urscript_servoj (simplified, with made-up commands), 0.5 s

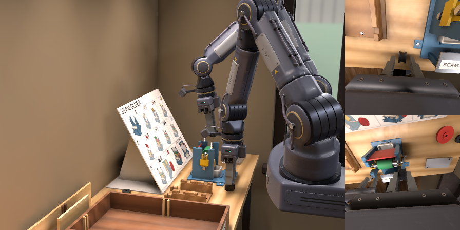R joints -9 29 -4 109 -19 58 23, 389 -186 157, -20 1 -98, -5 -100 0, 20. L joints -52 55 -14 120 -10 20 51, 296 -21 41, 0 1 -100, -3 -100 -1, 36. Torso joints 531. Base. Camera 104 1397 552, 26 -94 -21, -96 -27 2
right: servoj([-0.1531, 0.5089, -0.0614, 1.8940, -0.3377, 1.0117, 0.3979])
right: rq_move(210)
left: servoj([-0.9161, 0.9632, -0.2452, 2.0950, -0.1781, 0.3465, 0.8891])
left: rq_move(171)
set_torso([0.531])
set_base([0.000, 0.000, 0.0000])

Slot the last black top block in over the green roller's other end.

right: servoj([-0.1587, 0.5500, -0.0526, 1.8737, -0.3483, 1.0001, 0.3805])
right: rq_move(255)
set_base([0.000, 0.000, -0.0001])
